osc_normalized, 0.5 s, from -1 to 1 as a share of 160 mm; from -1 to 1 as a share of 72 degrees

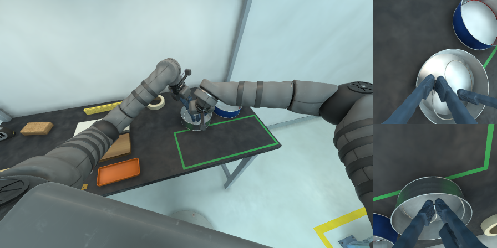R 558 83 44, 33 20 -92, -40 92 5, 3. L 615 128 60, 25 -29 -92, -50 -86 14, 3. Camera 94 18 562, 62 15 -77, 24 -97 0

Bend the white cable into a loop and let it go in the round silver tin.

[0.000, 0.006, -0.077, -0.013, 0.023, 0.011, 1.00, -0.008, 0.000, -0.063, 0.000, 0.000, 0.000, 0.75]
